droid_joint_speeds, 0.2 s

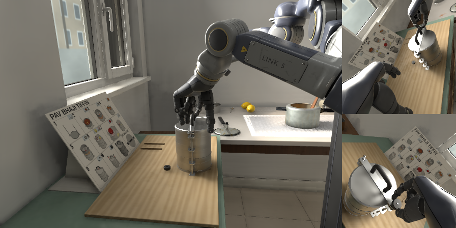R joints 43 89 -109 119 42 -55 70, 434 -78 191, 3 1 -100, 91 41 3, 4, tips 4 32 124, 28 58 126, 7 45 69, -10 42 61, -22 41 55. L joints 82 62 -77 118 79 -77 -15, 401 234 247, 0 0 -100, -71 70 0, 84, tips 15 3 124, 23 -96 125, 7 -97 126, -10 -40 66, -21 -39 60. Torso joints 633. Base. Camera 354 830 429, 18 -95 -25, -98 -18 -5

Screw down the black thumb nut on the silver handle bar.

[0.00, 0.00, 0.00, 0.00, 0.00, 0.00, 0.00, 1.00, 0.016, 0.004, -0.005, -0.015, 0.005, -0.003, 0.000, 0.000, 0.000, 0.000, 0.000, 0.000, 0.000, 0.000, 0.000, 0.00, 0.00, 0.00, 0.00, 0.00, 0.00, 0.00, 0.13, 0.000, 0.000, 0.000, 0.000, 0.000, 0.000, 0.000, 0.000, 0.000, 0.000, 0.000, 0.000, 0.000, 0.000, 0.000, 0.000, 0.000, 0.000, 0.00]
